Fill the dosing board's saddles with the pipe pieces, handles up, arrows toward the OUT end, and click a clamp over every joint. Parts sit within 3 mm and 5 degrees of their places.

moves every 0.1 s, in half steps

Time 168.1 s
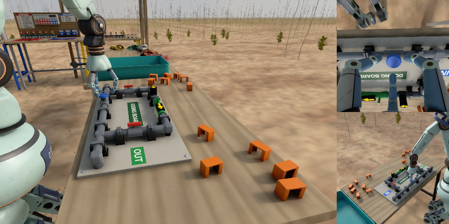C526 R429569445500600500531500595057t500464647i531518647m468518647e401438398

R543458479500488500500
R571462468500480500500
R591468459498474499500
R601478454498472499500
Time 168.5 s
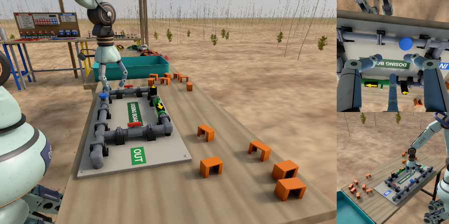C526 R443561438499600501518499598057t500464647i531518647m468518647e400437393

R604486453498472499500
R606490453498470499500
R605496452498470499500
R606500450500470497500
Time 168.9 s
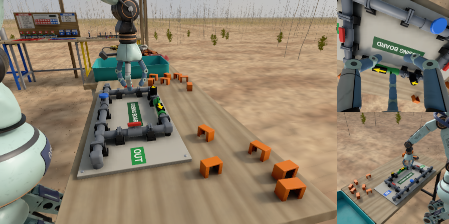C526 R463559429499600501498499600057t500464647i531518647m468518647e408440394

R608502451500470497500
R605506452498470499500
R608510451498470499500
R608514451500470497500
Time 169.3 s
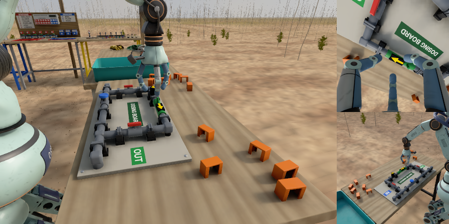C526 R489559417499600501473499596057t500464647i531518647m468518647e422446394

R605518452500470497500
R604526453500472497500
R602534455500472497500
R594542458498474499500
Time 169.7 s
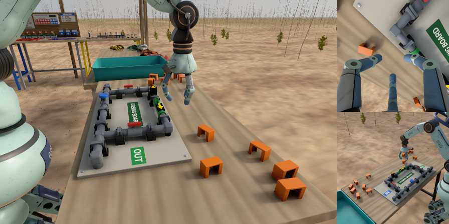C526 R509564408499600501455498589057t500464647i531518647m468518647e438457392

R582550464498478499500
R556554476500484497500
R530552486500492497500
R511540496
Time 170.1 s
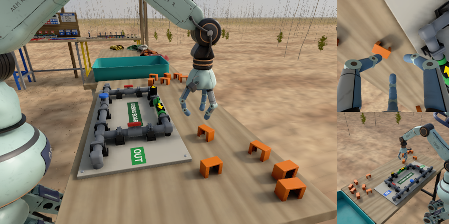C526 R524574401499600501443498582057t500464647i531518647m468518647e450469391

R503526500
R499514502
R500508500
hold
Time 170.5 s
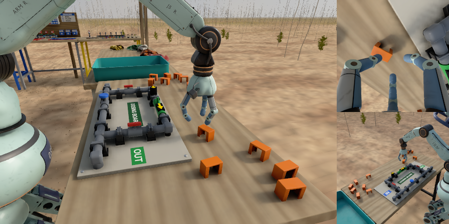C526 R525579401500600501442499582057t500464647i531518647m468518647e451470391

hold
hold
Rt500477500i487493501m512493501
Rt500473501i490494503m510494503
Rt500476500i489494502m510494503
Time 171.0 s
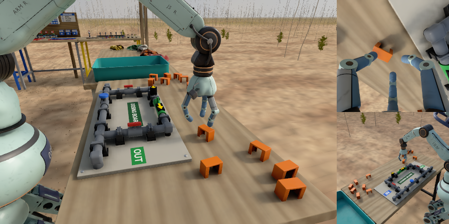C526 R525579401500600501442499582058t500446648i524514648m475514648e451470391

Rt500485500i486492499m513493500
Rt500488499i487492497m514492497
Rt500489500
Rt500490499
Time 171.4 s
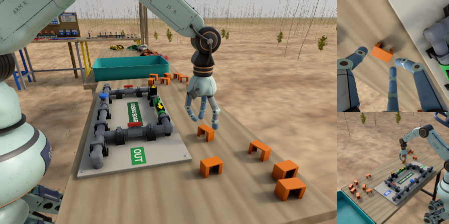C526 R525579401500600501442499582050t500430647i512507648m487508648e451470391

hold
hold
hold
R500508503500498500500t500499500
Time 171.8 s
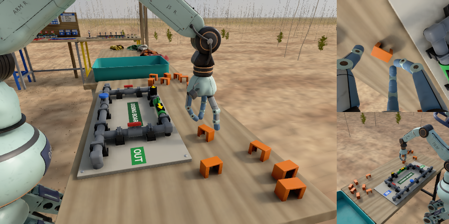C526 R525579401500600501442499582050t500422646i509505646m491505646e451470391

R500518503
R500526503
R502530501499500502500
R503528497
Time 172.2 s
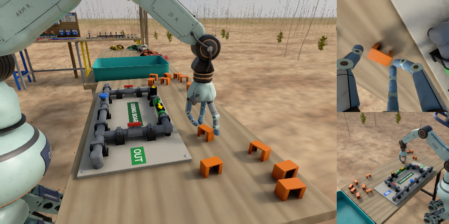C526 R525585401499600500442499581051t500421646i509505646m491505646e453473392

R504524495
R504512495
hold
hold
hold
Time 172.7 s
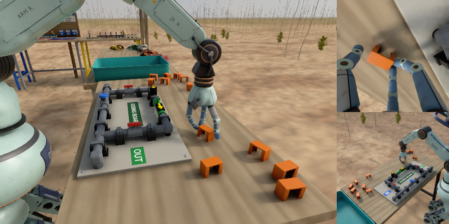C526 R525587400499600500442499581051t500421647i509505646m491505646e454475391

Rt500516500i496498500m504498500
hold
Rt500515500i496498500m504498500
Rt500511500i496498500m504498500
